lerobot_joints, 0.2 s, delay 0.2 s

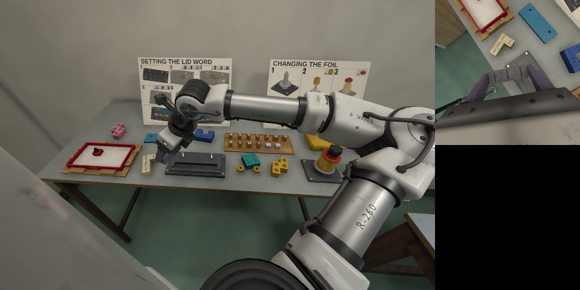R joints 26 110 -75 129 -73 59 15, 486 352 141, -2 51 -86, 100 5 0, 81. Torso joints 535. Base. Camera 241 41 510, 62 36 -70, 50 -87 0
{"j1.pos": 26.0, "j2.pos": 109.8, "j3.pos": -74.6, "j4.pos": 129.0, "j5.pos": -72.7, "j6.pos": 59.2, "j7.pos": 14.5, "grip.pos": 74, "t1.pos": 534.6, "forward.pos": 0.0, "left.pos": 0.0, "turn_left.pos": 0.0}

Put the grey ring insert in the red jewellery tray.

{"j1.pos": 6.8, "j2.pos": 108.9, "j3.pos": -80.7, "j4.pos": 113.7, "j5.pos": -72.2, "j6.pos": 60.0, "j7.pos": 5.8, "grip.pos": 71, "t1.pos": 534.6, "forward.pos": 0.1, "left.pos": -0.1, "turn_left.pos": 0.0}
